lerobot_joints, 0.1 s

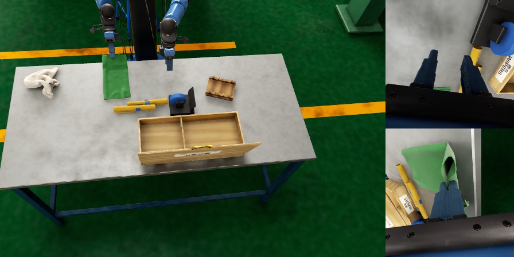R joints -15 -43 117 -20 -35 -60, 302 -203 922, 67 -3 -74, -74 3 -67, 3. L joints -21 5 107 -4 -101 -70, 474 79 1006, 20 -1 -98, 98 0 20, 40. Torso joints 836. Base. Camera 1534 -88 2312, -46 15 -88, 18 98 8
{"right_j1.pos": -14.9, "right_j2.pos": -43.1, "right_j3.pos": 117.3, "right_j4.pos": -20.3, "right_j5.pos": -35.2, "right_j6.pos": -60.3, "right_grip.pos": 3, "left_j1.pos": -21.2, "left_j2.pos": 4.5, "left_j3.pos": 107.3, "left_j4.pos": -3.9, "left_j5.pos": -100.9, "left_j6.pos": -70.2, "left_grip.pos": 42, "t1.pos": 836.0, "forward.pos": 0.0, "left.pos": 0.0, "turn_left.pos": 0.0}

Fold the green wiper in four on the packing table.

{"right_j1.pos": -10.3, "right_j2.pos": -40.5, "right_j3.pos": 121.8, "right_j4.pos": -10.4, "right_j5.pos": -45.4, "right_j6.pos": -73.0, "right_grip.pos": 0, "left_j1.pos": -21.2, "left_j2.pos": 4.6, "left_j3.pos": 107.3, "left_j4.pos": -3.9, "left_j5.pos": -100.9, "left_j6.pos": -70.3, "left_grip.pos": 42, "t1.pos": 836.0, "forward.pos": 0.0, "left.pos": 0.1, "turn_left.pos": 0.0}
